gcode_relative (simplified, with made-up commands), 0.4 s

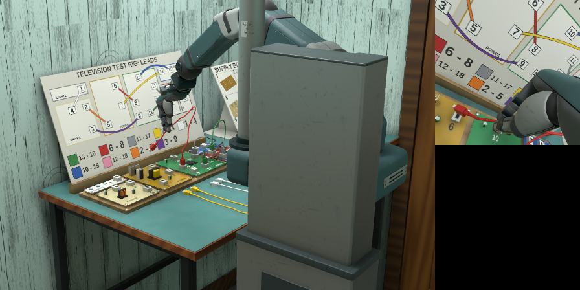R 251 718 156, 0 0 -100, 28 96 0, 0, tips 16 39 126, 17 53 126, 7 45 63. Base. Camera -1073 -563 698, 74 60 -31, 63 -78 0

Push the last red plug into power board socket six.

G91 G1 X-14.3 Y-18.7 Z-1.4 A0.4 B1.0 C-0.5 S0.0
